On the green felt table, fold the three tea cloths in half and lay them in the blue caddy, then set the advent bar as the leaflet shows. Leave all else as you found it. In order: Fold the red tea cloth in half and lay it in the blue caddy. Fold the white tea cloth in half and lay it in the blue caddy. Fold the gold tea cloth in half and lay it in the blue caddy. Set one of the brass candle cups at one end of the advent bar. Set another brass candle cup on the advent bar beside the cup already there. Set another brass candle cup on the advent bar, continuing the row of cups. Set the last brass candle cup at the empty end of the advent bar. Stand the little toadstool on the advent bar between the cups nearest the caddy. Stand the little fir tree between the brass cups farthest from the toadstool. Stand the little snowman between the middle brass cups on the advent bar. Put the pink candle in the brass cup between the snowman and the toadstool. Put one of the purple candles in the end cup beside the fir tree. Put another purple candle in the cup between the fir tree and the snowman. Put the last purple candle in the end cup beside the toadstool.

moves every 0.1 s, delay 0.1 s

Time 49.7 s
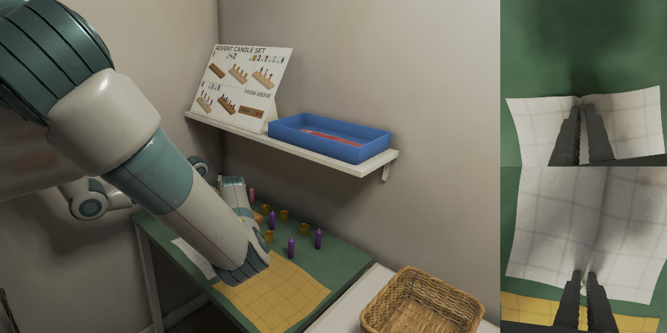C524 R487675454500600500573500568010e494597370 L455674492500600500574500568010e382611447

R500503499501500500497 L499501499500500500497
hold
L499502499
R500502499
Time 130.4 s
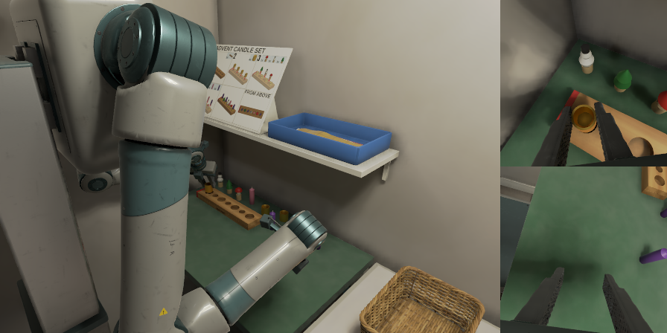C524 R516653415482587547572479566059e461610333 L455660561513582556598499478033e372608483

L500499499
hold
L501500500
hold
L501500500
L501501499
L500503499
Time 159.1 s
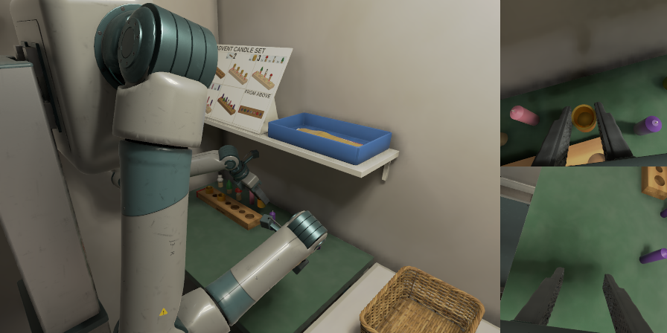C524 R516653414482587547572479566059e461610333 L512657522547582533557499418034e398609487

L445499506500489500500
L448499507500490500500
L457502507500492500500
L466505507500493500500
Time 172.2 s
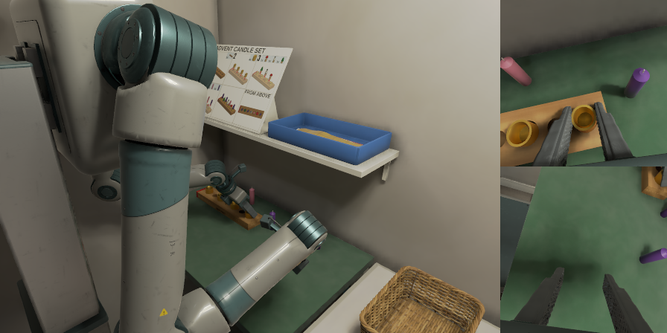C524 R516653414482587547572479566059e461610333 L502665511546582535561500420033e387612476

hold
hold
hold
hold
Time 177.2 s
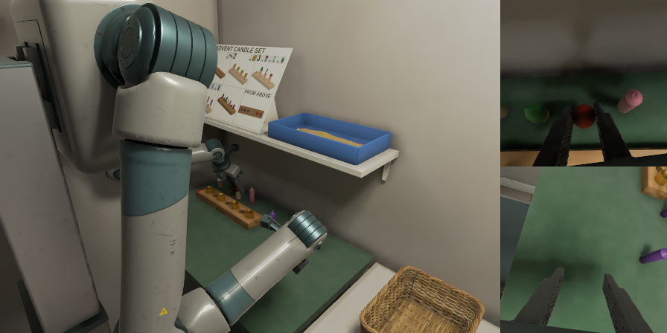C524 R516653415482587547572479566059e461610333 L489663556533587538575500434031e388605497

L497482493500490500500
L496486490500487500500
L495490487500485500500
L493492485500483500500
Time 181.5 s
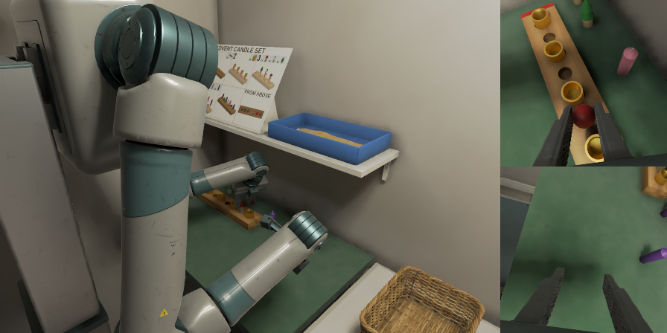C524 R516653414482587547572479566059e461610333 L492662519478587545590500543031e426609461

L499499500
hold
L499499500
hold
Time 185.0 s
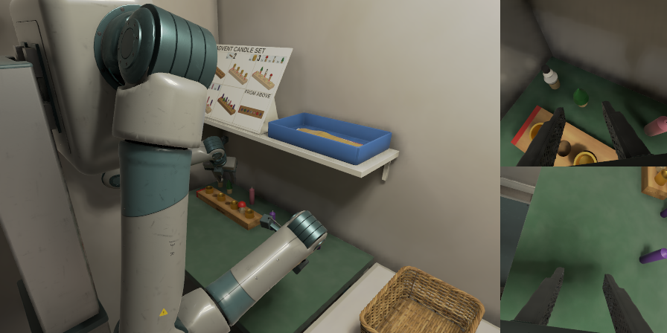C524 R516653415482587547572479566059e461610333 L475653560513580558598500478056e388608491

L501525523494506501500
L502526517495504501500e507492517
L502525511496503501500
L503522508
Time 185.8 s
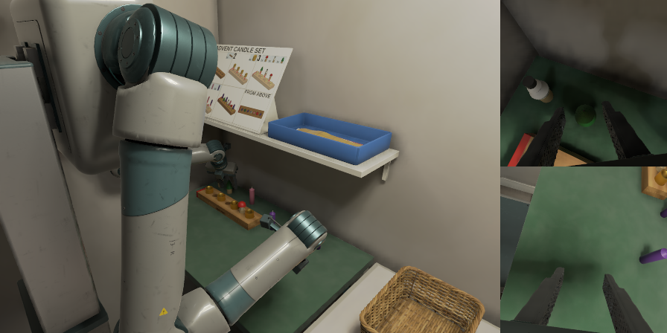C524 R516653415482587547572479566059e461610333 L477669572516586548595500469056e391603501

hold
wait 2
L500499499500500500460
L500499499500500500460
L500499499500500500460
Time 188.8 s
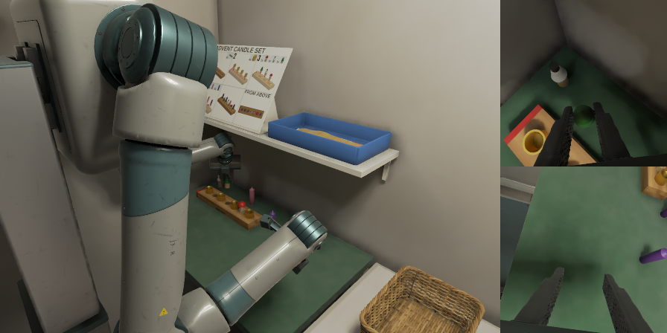C524 R516653415482587547572479566059e461610333 L474659567498587549600500505030e400606494

L486498481501481501500
L484499480500480501500e511505485
L482499478500480501500
L480499477500480500500
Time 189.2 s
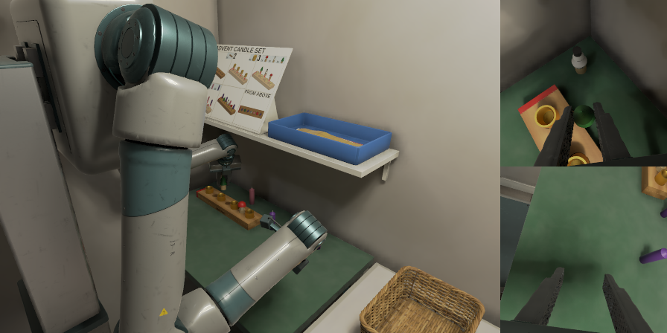C524 R516653414482587547572479566059e461610333 L470659561486587548596500527030e404608488

L481500478500485500500
L483501481500491500500
L486503485
L490504489
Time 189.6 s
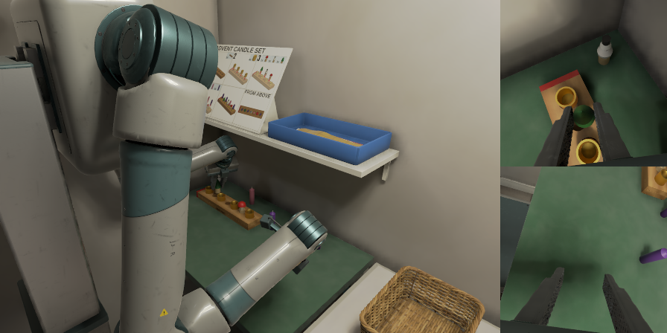C524 R516653414482587547572479566059e461610333 L464659554479587545591500542030e405610483

hold
hold
L499500499
hold
hold
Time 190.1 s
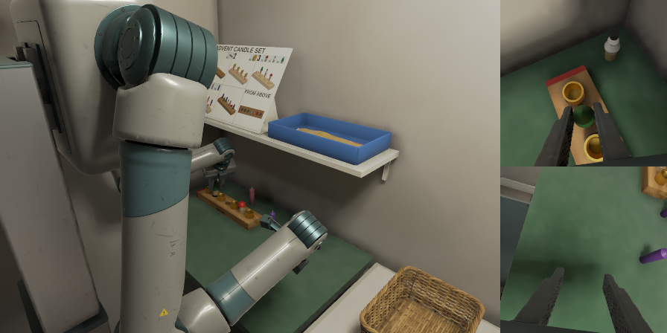C524 R516653415482587547572479566059e461610333 L462660552479587545591500542030e403611480

hold
hold
L499499500
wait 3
L499500500
L499502500
L499503500
L499505499
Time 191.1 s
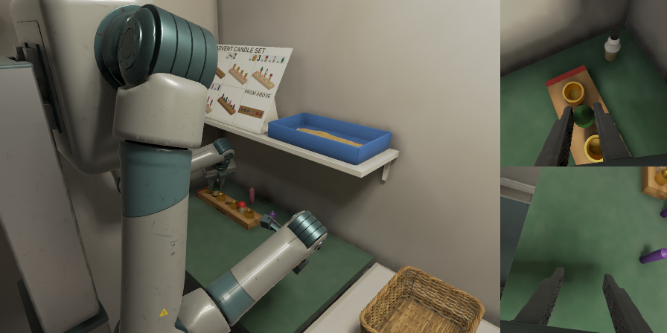C524 R516653414482587547572479566059e461610333 L462661553479587545591500542030e402611481

L499505499
L499506499
L500505499
L500505500
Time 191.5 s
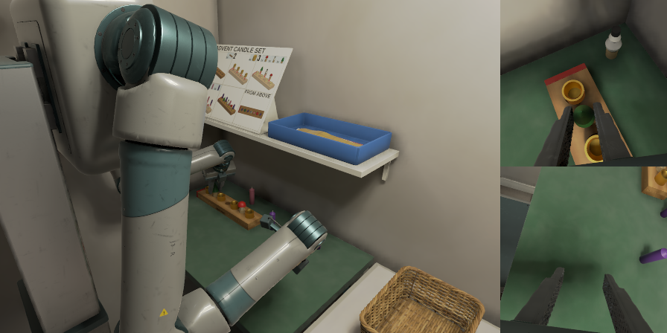C524 R516653414482587547572479566059e461610333 L462663552479587545591500542030e402611480

L500505500
L499506500
L499506499
L499504499
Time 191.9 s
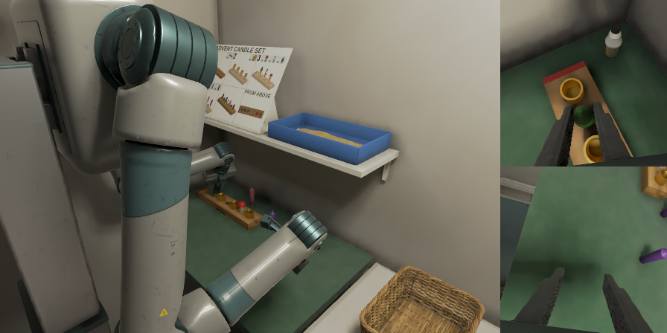C524 R516653414482587547572479566059e461610333 L462665553479587545591500542030e402611480

hold
L499499499
hold
hold
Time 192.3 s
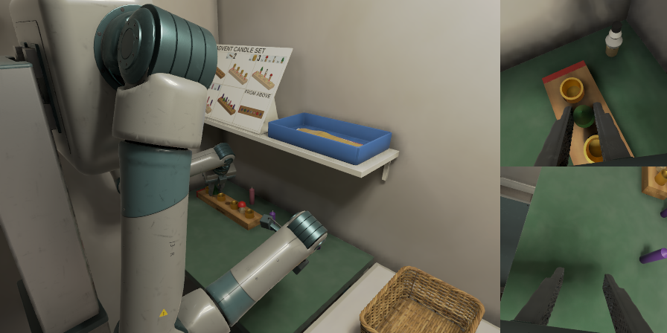C524 R516653414482587547572479566059e461610333 L462665552479587545591500542030e402611480

hold
hold
hold
L500499500500500500516
hold
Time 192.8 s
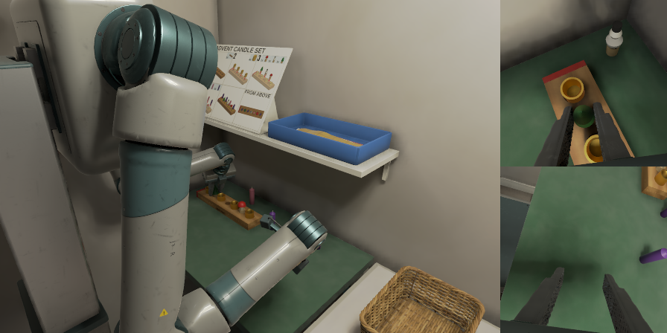C524 R516653414482587547572479566059e461610333 L461665552479587545591500542035e402611480

hold
hold
L499498499
L500495498501499500500
L501490496502499501500
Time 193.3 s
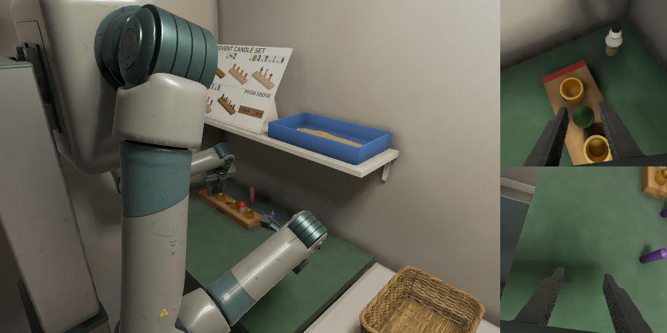C524 R516653414482587547572479566059e461610333 L462665552479587545591500542046e403611480

L502483493504499502500
L503476493507500503503
L502470495510500504500
L502466500512502506510
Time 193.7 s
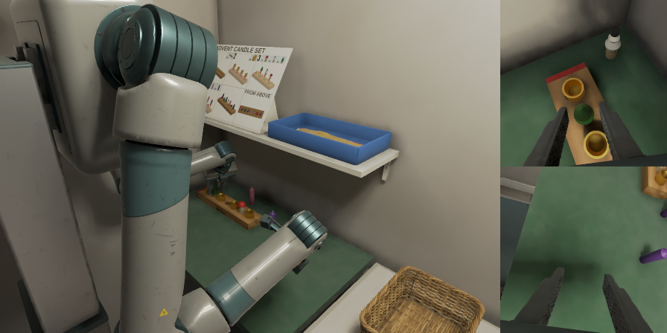C524 R516653415482587547572479566059e461610333 L462661551477585548590500543046e403611478

L502465508514505507500
L503470516513509506500
L504481524509512504500e488496519
L504493532504514502500e484494525
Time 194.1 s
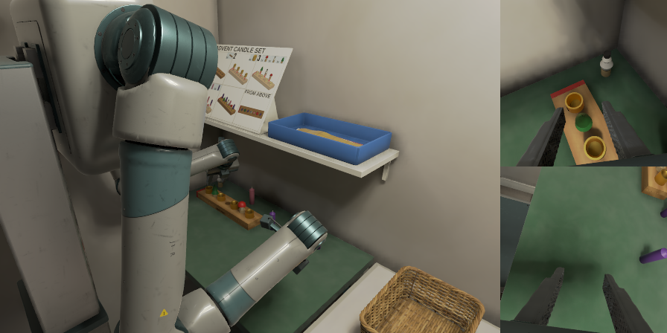C524 R516653414482587547572479566059e461610333 L463650553475575561592500539056e403611479

L503502541500516500500e481492531
L502507548497517499500e480489534
L501510550494516498500
L499512549491515498500
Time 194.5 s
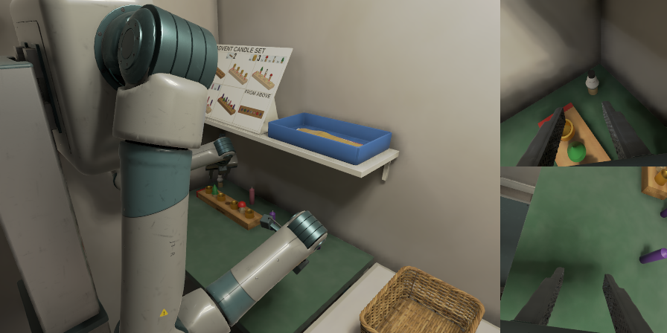C524 R516653414482587547572479566059e461610333 L465649565484573566597501522056e397609488

L497516545488513498500
L496519541487511498500
L496524533488508498500
L497527525490506498500
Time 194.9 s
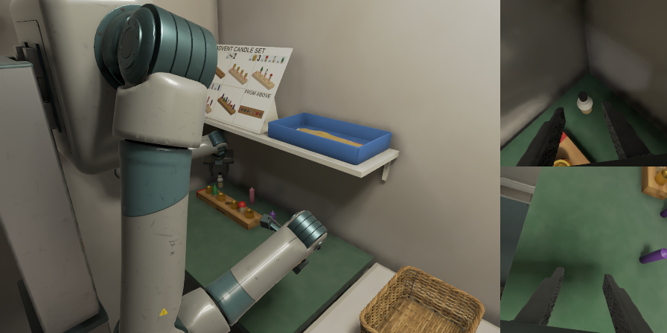C524 R516653415482587547572479566059e461610333 L465655581495581559600501507056e394604500

L498528516493503499500
L499525510496502499500
L499519505
L500512502
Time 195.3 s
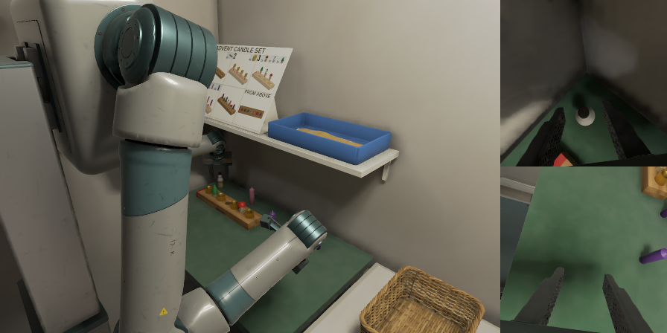C524 R516653415482587547572479566059e461610333 L465664588499586551600500502056e396601505

hold
L500502499500500500500
hold
hold
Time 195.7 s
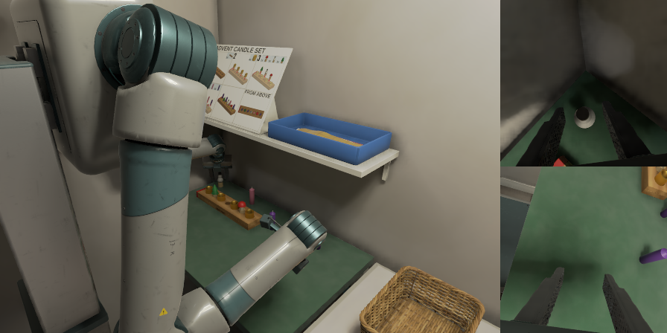C524 R516653415482587547572479566059e461610333 L465667589499586550600500501056e396601505

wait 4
L500498499
hold
hold
hold
L500499499500500500460
L499499499500500500460
L499499499500500500460
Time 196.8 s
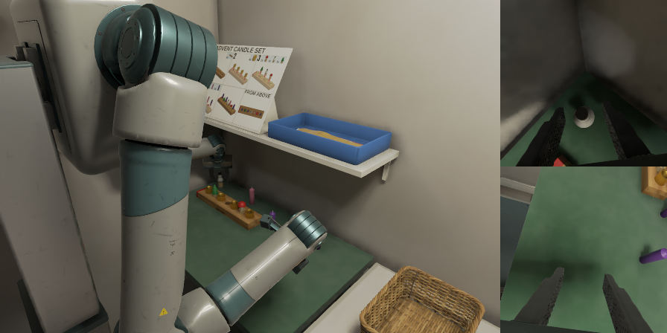C524 R516653415482587547572479566059e461610333 L465667589499586550600500501052e397601505

L499499499500500500490
L500499500500500500490
L500499500500500500490
hold
hold
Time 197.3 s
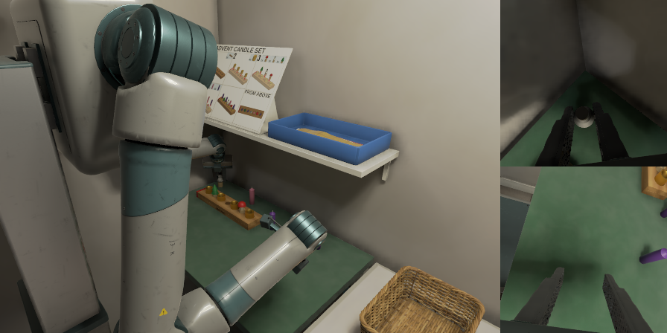C524 R516653415482587547572479566059e461610333 L465667589499586550600500501028e397601505

L499499499
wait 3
L499497499
L500494498500499500500
L500488497500498500500
L500483495500497500500e500499503
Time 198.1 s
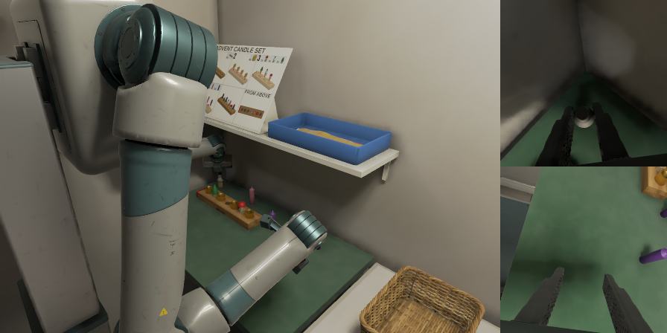C524 R516653415482587547572479566059e461610333 L465667588499586550600500501028e397601505

L500481492500496500500
L501481488500495500500
L504484481500493500500
L507487473500492500500
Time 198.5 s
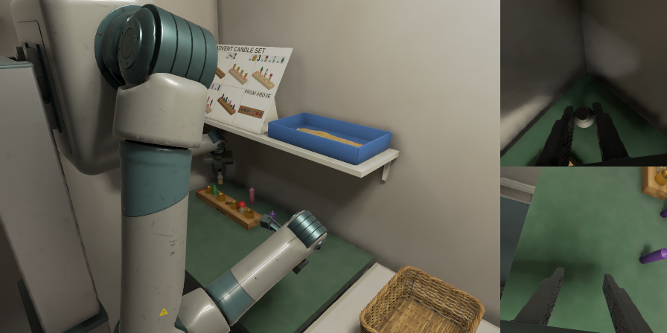C524 R516653415482587547572479566059e461610333 L465661586497586550600500505028e396601505

L511490466500491500500
L513491461500491500500
L515494460500491500500
L516496461500491500500
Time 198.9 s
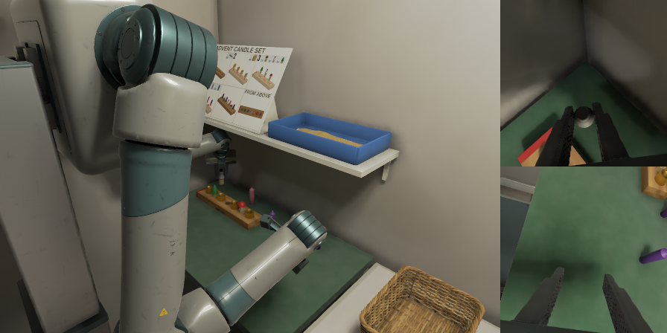C524 R516653415482587547572479566059e461610333 L468658577493587550599500515028e400604499

L519498462500491500500
L521499464500490500500e528503482
L523499465500490501500e531502483
L523499466500489501500e532500484
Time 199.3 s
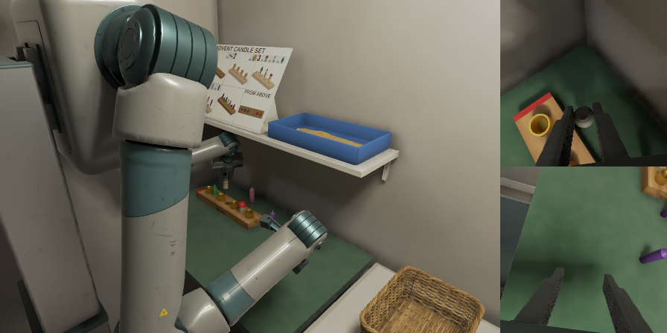C524 R516653414482587547572479566059e461610333 L474657564488587548597499525028e407606492

L521499467500490500500
L518498468500491500500
L510499467500493500500
L502499466500494500500
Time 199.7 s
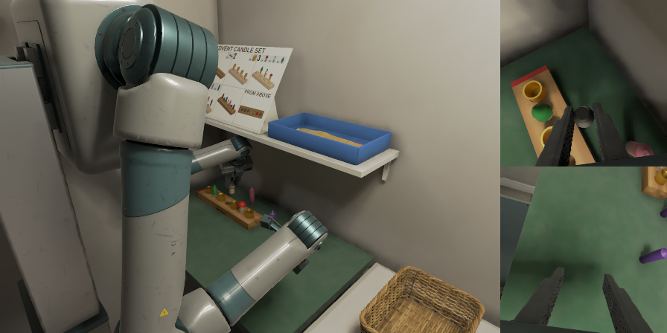C524 R516653415482587547572479566059e461610333 L481657553482587547593500536028e416607486

L494500466500495500500
L490500467500496500500
L488501473500497500500
L489502480
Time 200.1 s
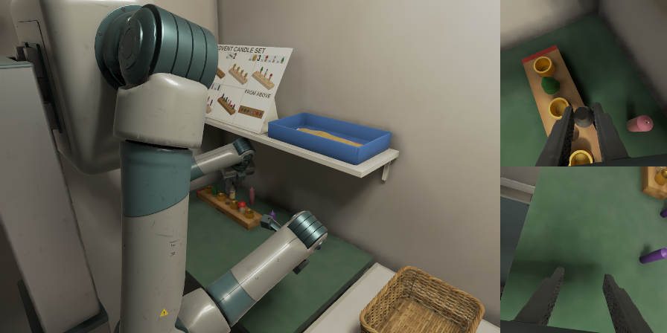C524 R516653414482587547572479566059e461610333 L480657542479587545591500542028e417609478

L491503487
L494503492
L496502495
hold
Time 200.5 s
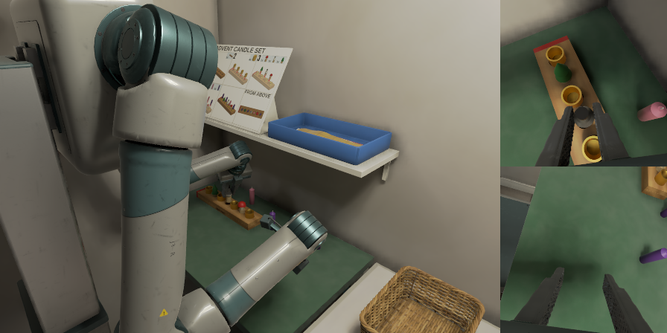C524 R516653414482587547572479566059e461610333 L477658536478586545590500544028e414610474

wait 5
L499499500
hold
hold
L499500500
L498501500
L498502499
L499503499
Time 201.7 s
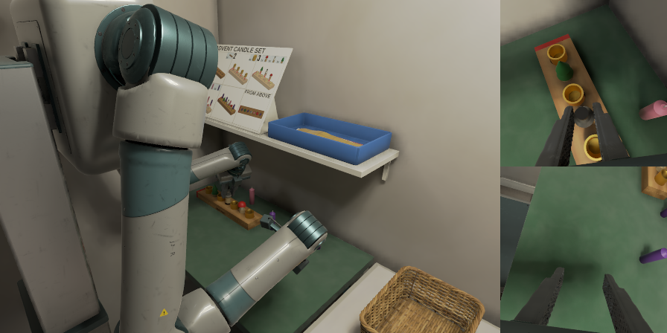C524 R516653414482587547572479566059e461610333 L477658536478587545590500544028e413611473

L499505499
L500505500
L499506500
L499505500
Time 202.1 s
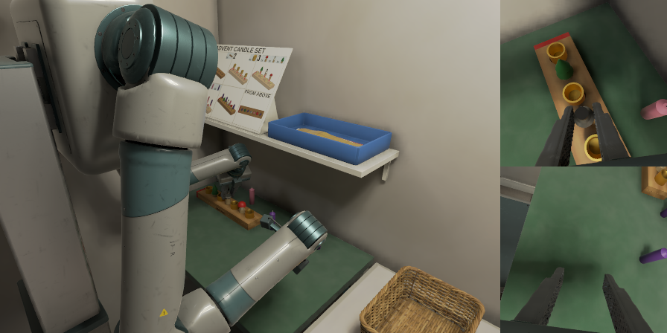C524 R516653414482587547572479566059e461610333 L477660536478586545590500543028e413611473

L499506499
L499506499
L499506499
L499505500
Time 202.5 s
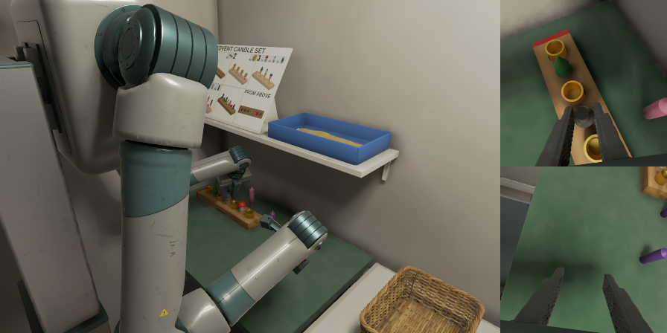C524 R516653414482587547572479566059e461610333 L477662536478587545590500544028e413611473

L499504500
L499499500
hold
hold
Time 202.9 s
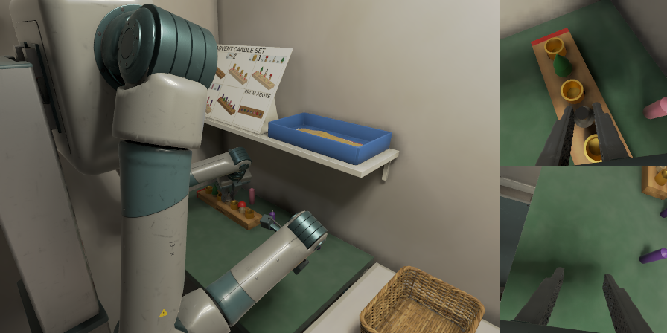C524 R516653414482586547572479566059e461610333 L477663536478586545590500544028e413611473

hold
hold
hold
L499499499500500500518
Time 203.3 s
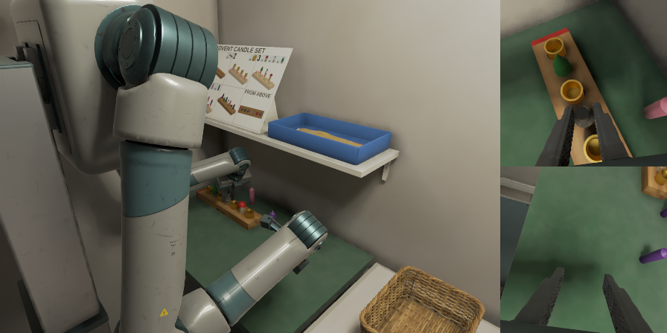C524 R516653414482587547572479566059e461610333 L477663536478587545590500544028e413611473

hold
hold
L500498499
L500496499501500500500
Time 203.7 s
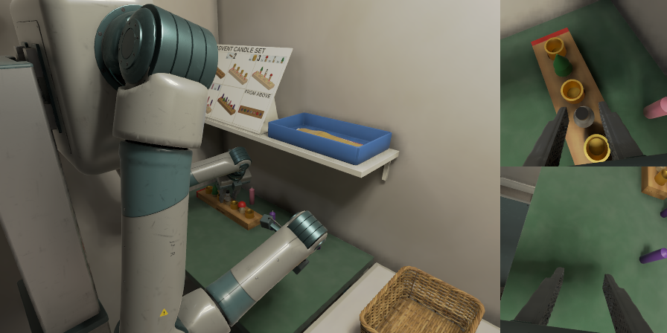C524 R516653414482587547572479566059e461610333 L477663536478587545590500544046e413611473

L501491498503500501500
L501486496504500502500
L502482494506500503500
L502478494507501503500
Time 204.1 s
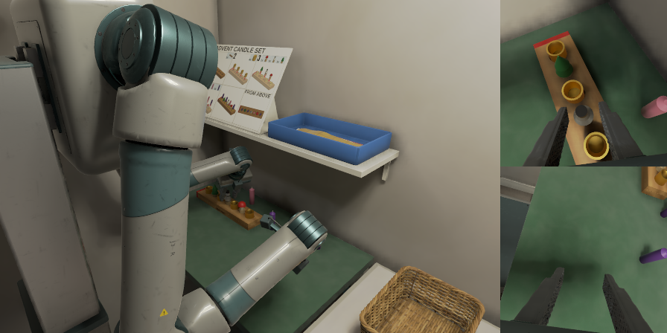C524 R516653414482587547572479566059e461610333 L477660535477585548590500543046e414611472

L503477495509502504500
L503477497509504504503
L504479499510508505500
L505479501510513504503
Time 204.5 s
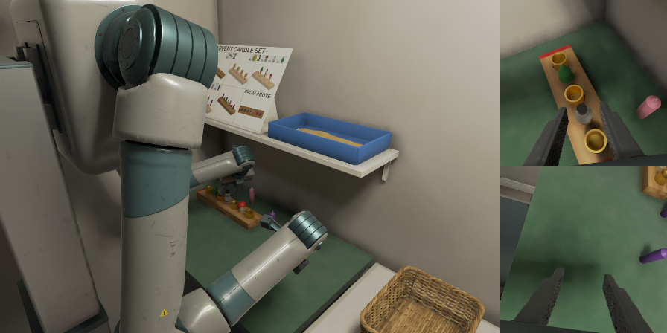C524 R516653414482587547572479566059e461610333 L478653533475579556591500541049e414611471

L505483501509516504500
L506487501507518502500e478502511
L507493501505518501500
L508496501503518500500
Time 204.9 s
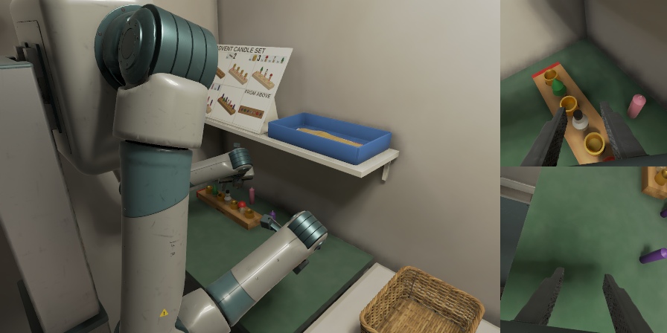C524 R516653414482586547572479566059e461610333 L481648534484572568597500524050e410611472

L509498501501518500500
L510499501500518500500
L510500502499519500500
L511501502499519500500
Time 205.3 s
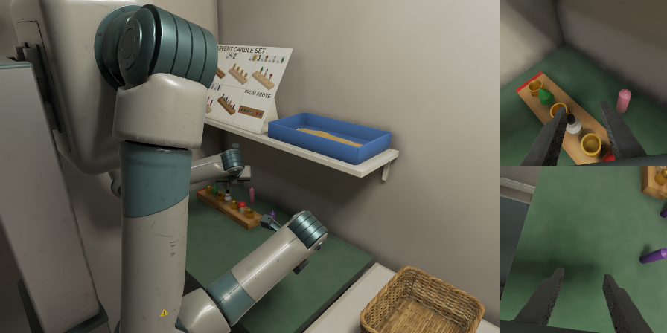C524 R516653414482587547572479566059e461610333 L484647534498571571600500503050e403612476

L511500503499519499500
L512500503499519499500
L512500504499519500500e481494523
L512501505498519500500
